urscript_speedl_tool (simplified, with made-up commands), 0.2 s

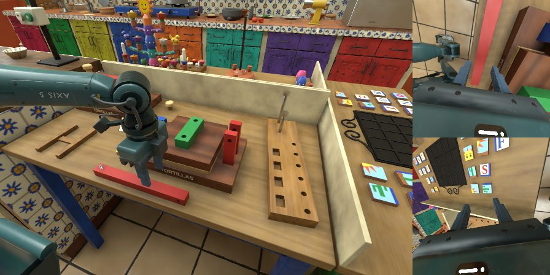R 424 195 205, 26 85 45, -22 51 -83, 52. L -130 355 320, 0 100 0, 35 0 94, 46. Base. Head 20 38. Camera 425, 0 61 79, 100 0 0

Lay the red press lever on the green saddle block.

right: speedl(in_tool([0.000, 0.000, 0.000, 0.00, 0.00, 0.00]), a=5)
right: rq_move(134)
left: speedl(in_tool([0.001, -0.001, 0.088, 0.00, 0.00, 0.00]), a=5)
left: rq_move(149)
set_base([0.000, 0.000, 0.00])
set_head([0.00, 0.00])
